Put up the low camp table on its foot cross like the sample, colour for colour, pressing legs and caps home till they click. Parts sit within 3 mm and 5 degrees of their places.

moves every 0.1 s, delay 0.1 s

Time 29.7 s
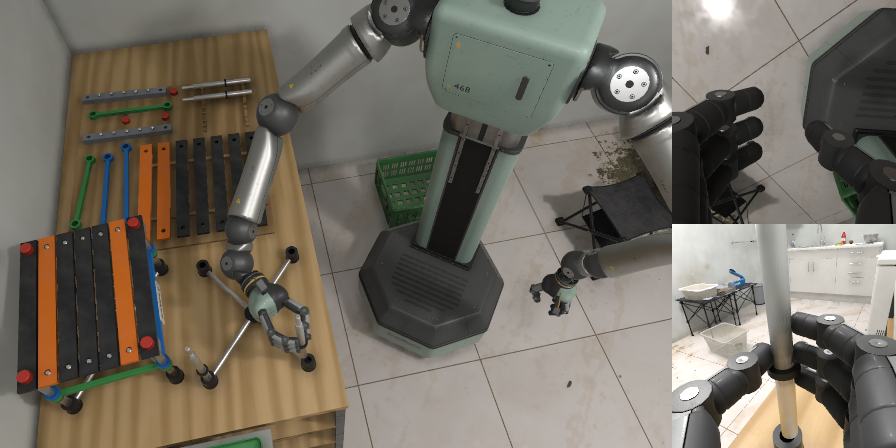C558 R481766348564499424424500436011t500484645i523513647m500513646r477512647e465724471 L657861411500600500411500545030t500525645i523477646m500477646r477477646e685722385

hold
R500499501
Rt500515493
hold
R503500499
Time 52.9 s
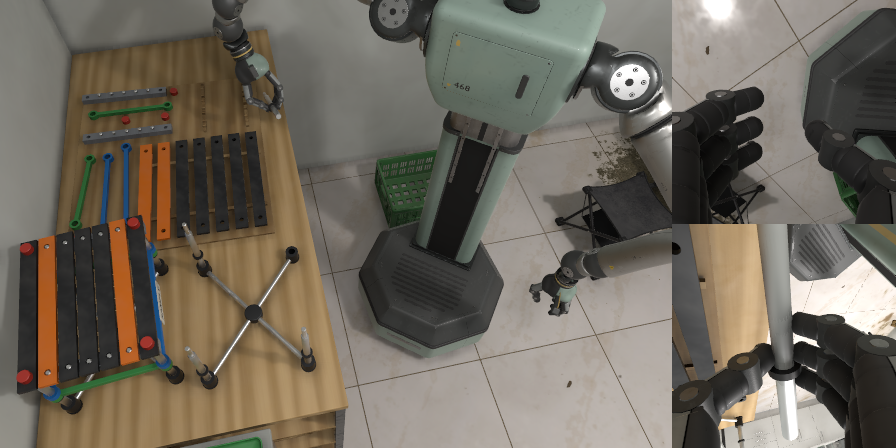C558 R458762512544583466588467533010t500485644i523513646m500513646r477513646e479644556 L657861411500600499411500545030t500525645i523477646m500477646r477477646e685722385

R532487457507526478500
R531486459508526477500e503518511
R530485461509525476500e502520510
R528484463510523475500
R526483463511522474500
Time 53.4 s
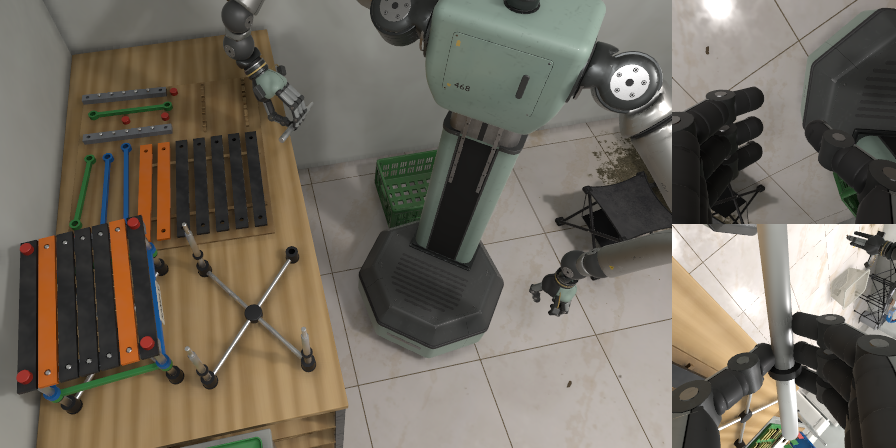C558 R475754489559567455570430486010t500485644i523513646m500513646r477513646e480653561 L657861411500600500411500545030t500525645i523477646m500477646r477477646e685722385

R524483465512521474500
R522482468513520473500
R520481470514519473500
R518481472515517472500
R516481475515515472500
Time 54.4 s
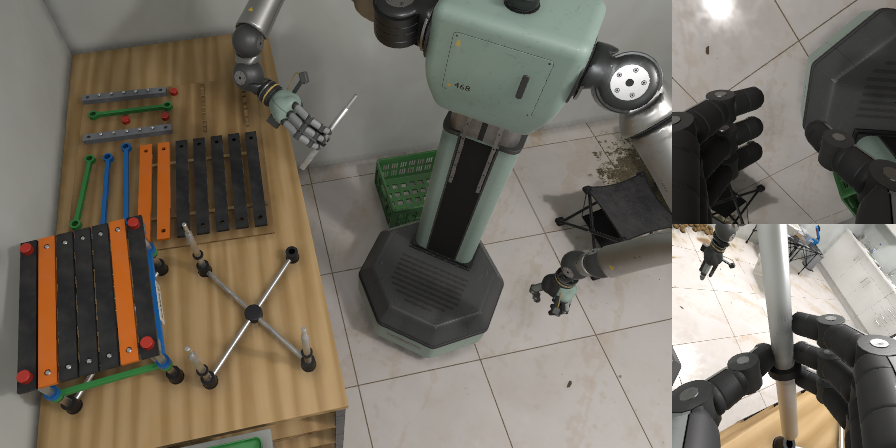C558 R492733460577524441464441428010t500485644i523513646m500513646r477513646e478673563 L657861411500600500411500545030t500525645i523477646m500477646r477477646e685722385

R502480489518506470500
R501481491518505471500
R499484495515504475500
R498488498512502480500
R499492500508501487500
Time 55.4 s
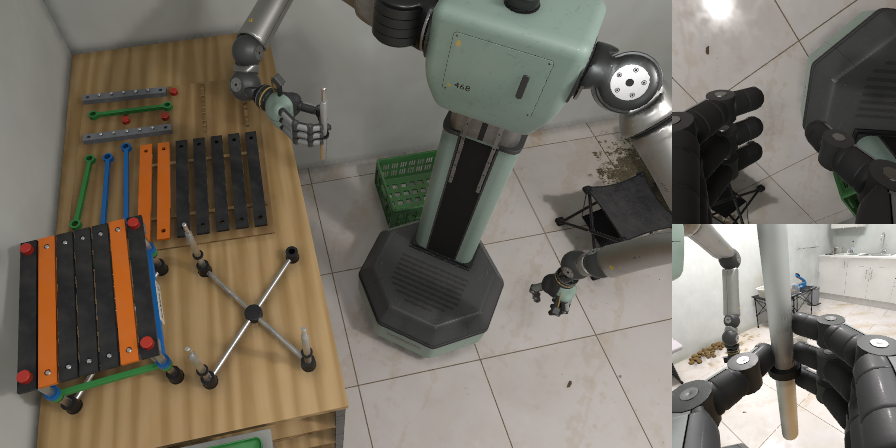C558 R491722456580500440440496420010t500485644i523513646m500513646r477513646e478683564 L657861411500600500411500545030t500525645i523477646m500477646r477477646e685722385

hold
hold
hold
R501499502
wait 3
Rt500526486i500483493 B502497505
B507487517
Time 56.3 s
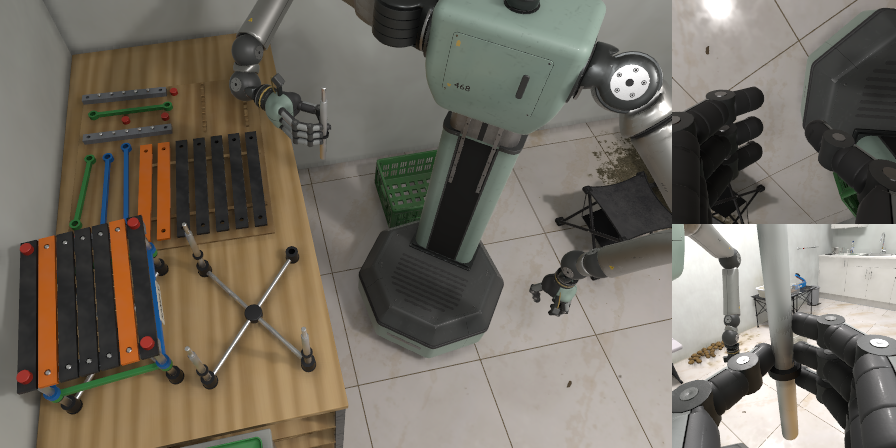C558 R491722456580500440440496420010t500485644i523513646m500513646r477513646e478683563 L657861411500600500411500545030t500525645i523477646m500477646r477477646e685722385

R500500500 B515474535
B523463550
B528456560
B530454563
B529455561
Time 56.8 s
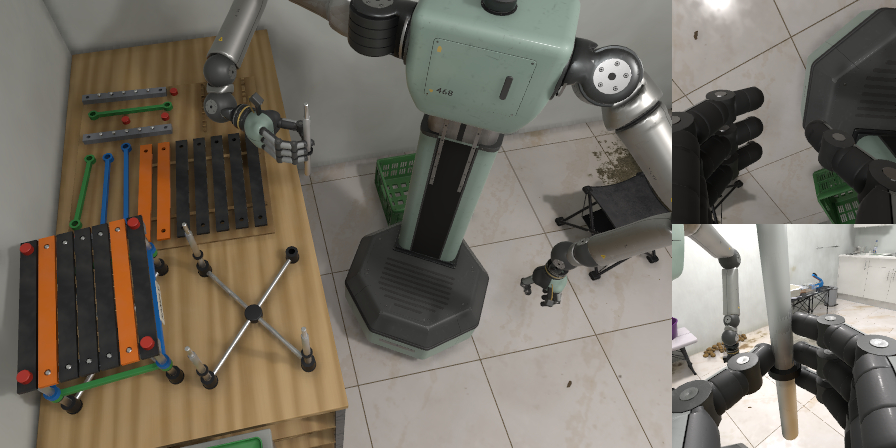C558 R477722438589500454454496411010t500485644i523513646m500513646r477513646e442683537 L648861420500600499405500530030t500525645i523477646m500477646r477477646e679722401

B523463551
B517473539
B508487520
hold
hold
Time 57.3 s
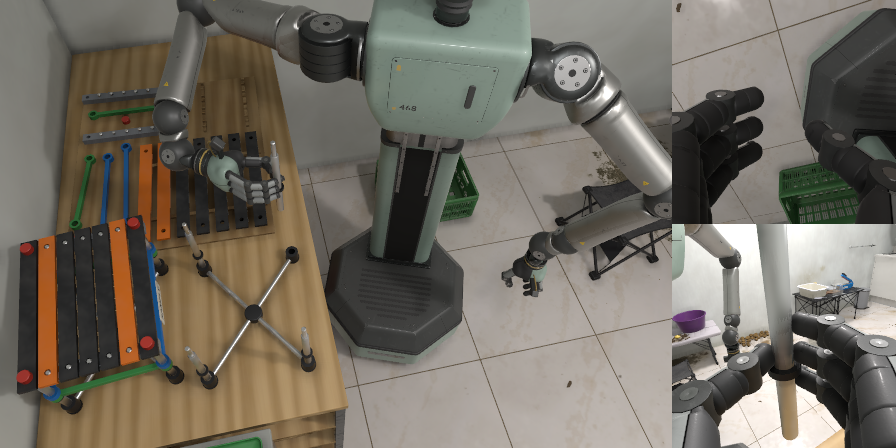C558 R467723418594500467467496406010t500485644i523513646m500513646r477513646e424683518 L639861426501600500401501516030t500525645i523477646m500477646r477477646e674722410

hold
R498500500500501500500
hold
hold
hold
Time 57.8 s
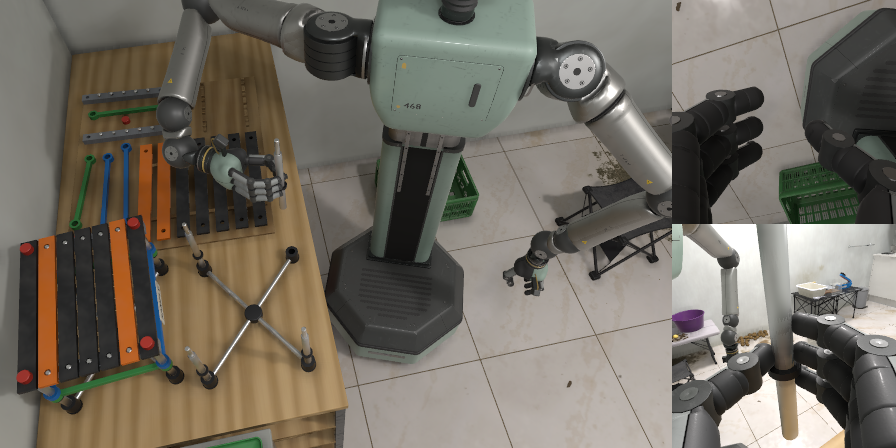C558 R468722419594500466466496406010t500485644i523513646m500513646r477513646e424683518 L640861426500600500401500516030t500525645i523477646m500477646r477477646e675722410

hold
hold
R501501501 L501502501
R500506501e500507500 L500506500e500507500
R500513501e500514501 L499513500e501513500
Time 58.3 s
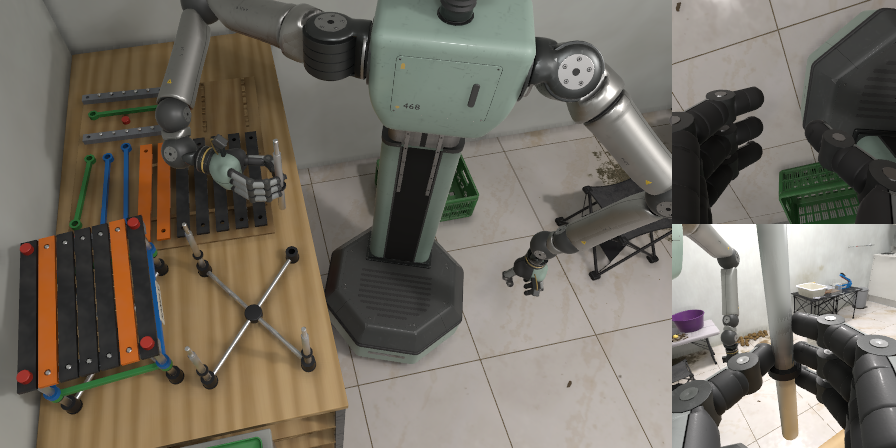C558 R468723419594500466466496406010t500485644i523513646m500513646r477513646e424684518 L640862426500600500401500516030t500525645i523477646m500477646r477477646e674723410

R500518501e500520501 L500519501e501519500
R501523501e499522499 L501523501e499523500
R501525501e499521498 L501526501e497525500
R501523501e499521499 L500524501e498523500
R500521501e500521500 L500521500e500521500
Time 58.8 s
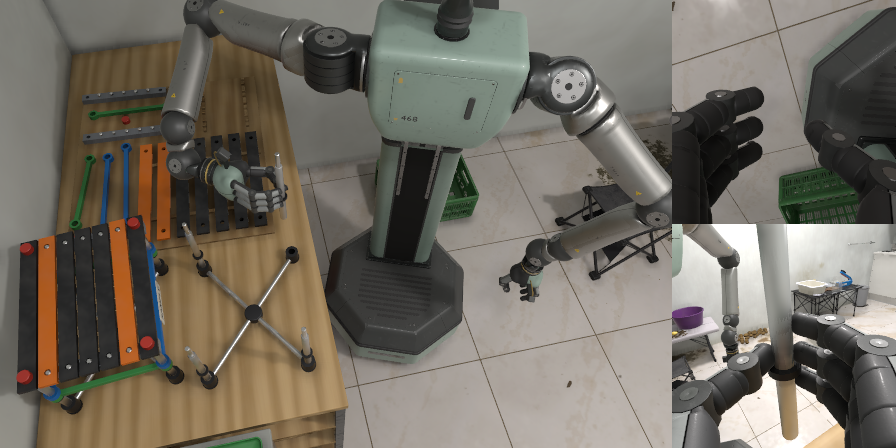C558 R468735419594500466466496406010t500485644i523513646m500513646r477513646e423696518 L640874426500600500401500516030t500525645i523477646m500477646r477477646e673735410

R500521501e500521500 L500521500e500521500
R501521501e500521500 L500521500e500521500
R501519501e500521501 L500520501e500520500
R501518501e500520501 L501519500e500519500
R501518501e500519500 L501519500e500519500
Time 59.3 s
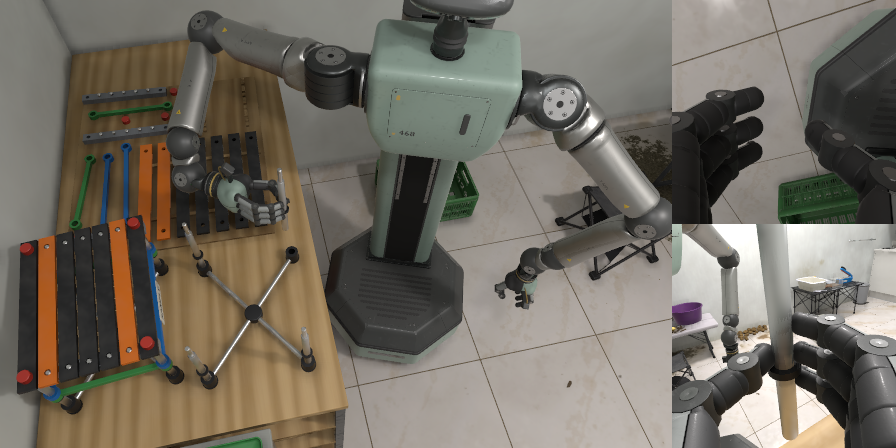C558 R468746419594500466466496406010t500485644i523513646m500513646r477513646e423707518 L640885426500600500401500516030t500525645i523477646m500477646r477477646e673747410

R501519501e500519500 L500519500e500519500
R500518501e500520501 L500519501e501519500
R500519501e501521501 L500519501e501520500
R501517501e501521502 L501517500e502518500
R501511501e502519503 L501512500e504514500
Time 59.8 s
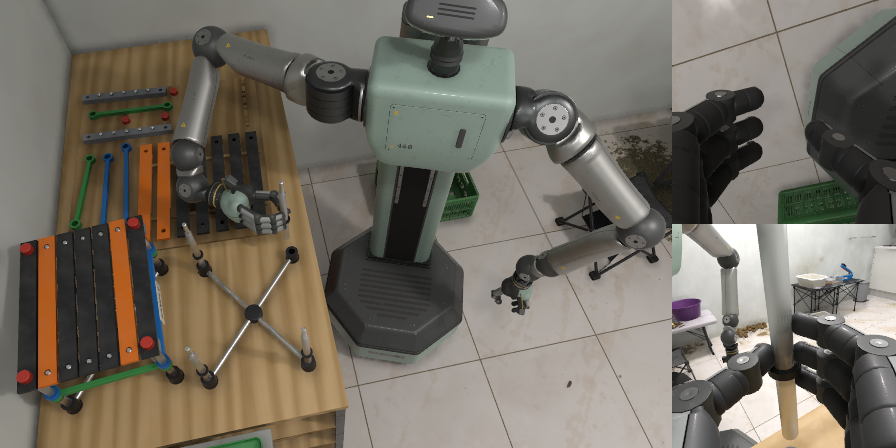C558 R468757419594500466466496406010t500485644i523513646m500513646r477513646e424718518 L640896426500600500401500516030t500525645i523477646m500477646r477477646e674757410

R501504501e501509502 L500505501
Re500504501
hold
R500501501
Rt500525487i500483492r500483492
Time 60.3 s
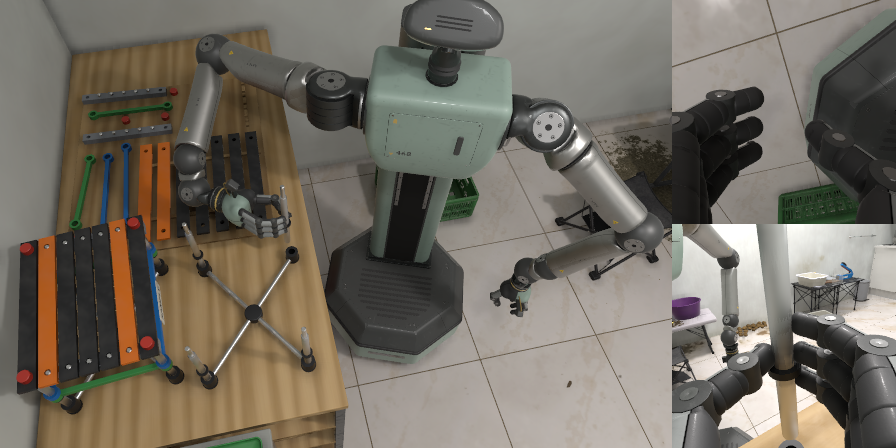C558 R468759419594500466466496406010t500485644i523513646m500513646r477513646e424721519 L640898426500600500401500516030t500525645i523477646m500477646r477477646e675759410

hold
R500501501501500499500
R498503500503500498500
R496509500502500498500
R496515500501500499500
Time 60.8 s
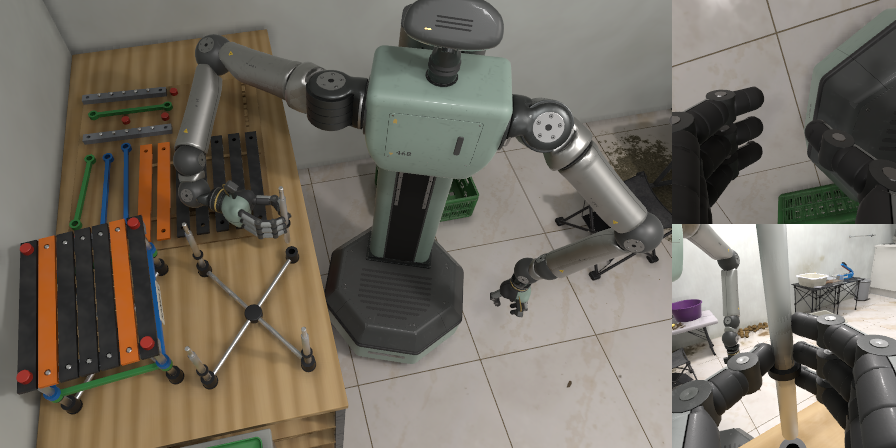C558 R467760419594499466466499406010t500485644i523513646m500513646r477512646e423721517 L640898426500600500401500516030t500525645i523477646m500477646r477477646e675759410

R498515500
R500509499
R501504500
hold
hold
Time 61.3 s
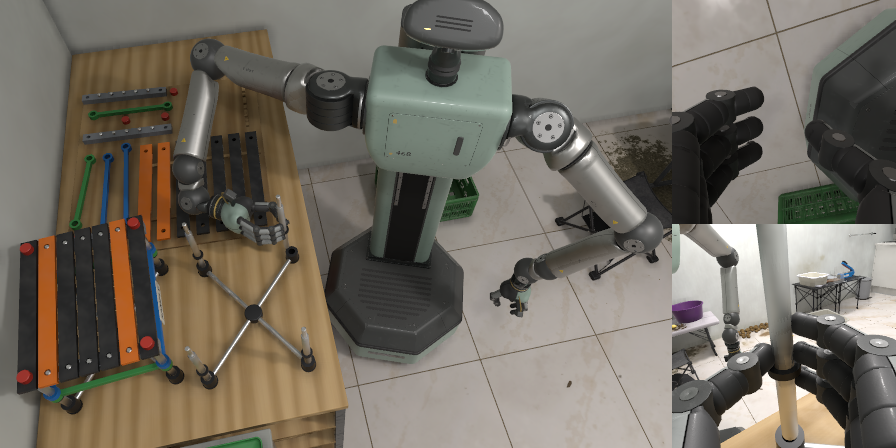C558 R466766419594499466466500406010t500485644i523513646m500513646r477512646e421721514 L640898426500600500401500516030t500525645i523477646m500477646r477477646e675759410

R507503500
R512506498
R509507499
R503507501
R500506501
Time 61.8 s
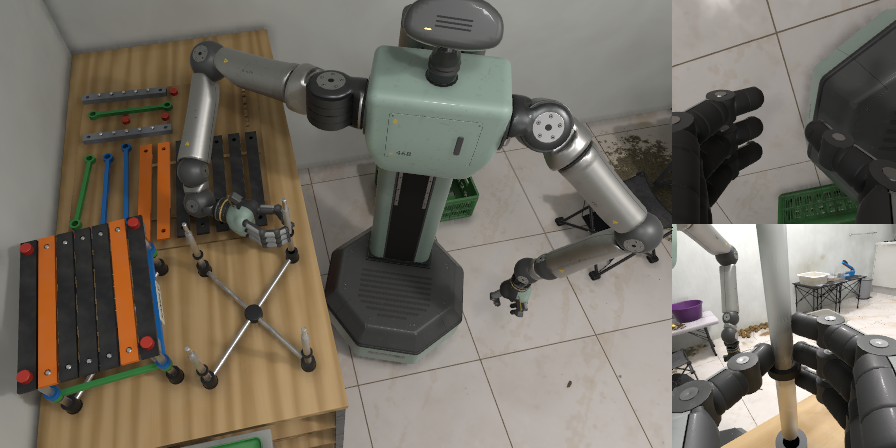C558 R469769418594499466466500406010t500485644i523513646m500513646r477512646e421722513 L640898426500600500401500516030t500525645i523477646m500477646r477477646e675759410

R500505501
R501506501
R501507501
R501505501
hold
